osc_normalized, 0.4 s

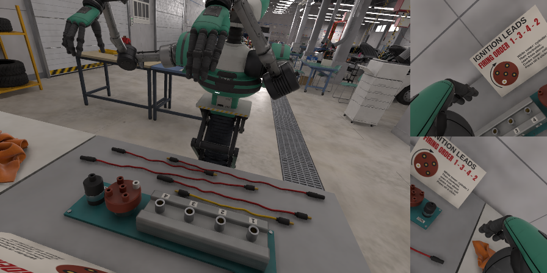R 405 -442 410, 0 0 -100, 100 0 0, 96, tips 15 -12 123, 21 106 124, 4 106 125, -13 107 122, -28 104 102. L 553 -10 437, 0 0 -100, -100 0 0, 96, tips 15 12 123, 21 -106 124, 4 -106 125, -13 -107 122, -28 -104 102. Base. Camera 1017 115 523, -86 -17 -48, -25 96 11

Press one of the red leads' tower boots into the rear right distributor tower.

[0.001, -0.002, -0.001, 0.000, 0.000, 0.000, -1.00, 0.000, 0.000, 0.000, 0.000, 0.000, 0.000, 0.000, 0.000, 0.000, 0.000, 0.000, 0.000, 0.000, 0.000, 0.000, 0.000, 0.000, 0.000, 0.000, 0.000, 0.000, -1.00, 0.000, 0.000, 0.000, 0.000, 0.000, 0.000, 0.000, 0.000, 0.000, 0.000, 0.000, 0.000, 0.000, 0.000, 0.000, 0.149, -0.220, -0.041]
